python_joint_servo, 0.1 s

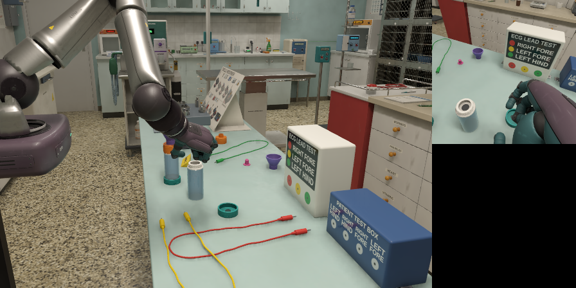R joints -23 52 -59 122 -74 -78 87, 466 -18 166, -6 50 -86, 100 9 -1, 25, tips 17 19 107, 17 74 108, 6 44 74, -10 40 67, -22 39 59. Torso joints 764. Base. Camera 345 -882 486, 20 93 -31, 98 -21 0
arm.servo_j([-0.400, 0.914, -1.030, 2.132, -1.287, -1.362, 1.510])
arm.gripper.move(0.025)
arm.move_thumb(0.017, 0.019, 0.107)
arm.move_index(0.017, 0.074, 0.108)
arm.move_middle(0.006, 0.044, 0.074)
arm.move_ring(-0.010, 0.040, 0.067)
arm.move_little(-0.022, 0.039, 0.059)
torso.move(0.764)
base.move(0.000, 0.000, 0.000)

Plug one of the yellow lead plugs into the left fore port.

arm.servo_j([-0.226, 0.993, -1.011, 2.147, -1.296, -1.465, 1.383])
arm.gripper.move(0.017)
arm.move_thumb(0.017, 0.024, 0.107)
arm.move_index(0.017, 0.070, 0.108)
arm.move_middle(0.006, 0.043, 0.074)
arm.move_ring(-0.010, 0.040, 0.066)
arm.move_little(-0.021, 0.039, 0.059)
